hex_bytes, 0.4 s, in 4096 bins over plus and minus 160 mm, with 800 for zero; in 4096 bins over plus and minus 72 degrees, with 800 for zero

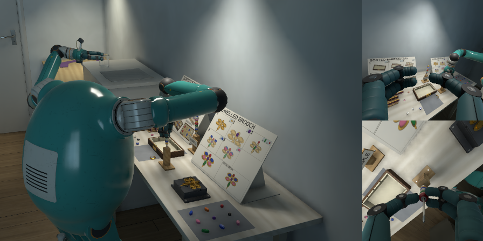R -52 697 1709, 0 100 1, -33 1 -95, 10, tips 0 -15 130, 12 12 130, -12 13 130. L -388 410 2033, 99 8 -15, -14 -11 -98, 21, tips 0 20 129, 12 -18 130, -12 -18 130. Base. Camera 846, 1 34 94, 100 -2 0

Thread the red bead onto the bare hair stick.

800800800800800800DFF8007C880A80083A80480083A804800800800800800800D62800800800800800800800800800800800800
